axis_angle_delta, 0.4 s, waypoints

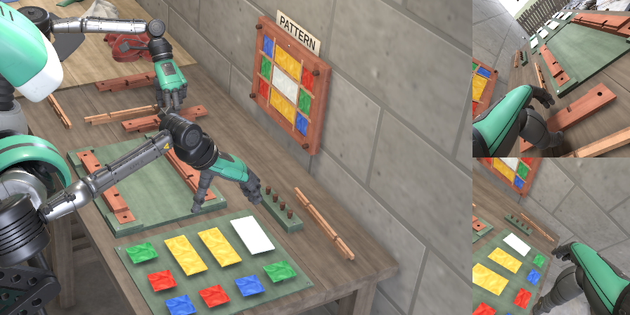R 432 -411 231, 0 0 -100, 100 0 0, 96, tips 15 -12 123, 21 106 124, 4 106 125, -13 107 122, -28 104 102. L 600 228 41, 0 0 -100, -1 100 0, 55, tips 15 -12 125, 23 -82 125, 7 -82 126, -10 -40 66, -21 -39 60. Base. Camera -173 -1449 1159, 43 71 -57, 88 -48 7

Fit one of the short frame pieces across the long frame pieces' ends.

right position: 0.0 0.0 0.0
left position: 0.0 0.0 -0.8; rotation: 0.30 -0.44 -0.85 0.6; gripper: 5.4; thumb: 0.0 -0.2 0.0; index: 0.0 0.1 0.0; middle: 0.0 0.1 0.0; ring: 0.0 0.0 0.0; little: 0.0 0.0 0.0
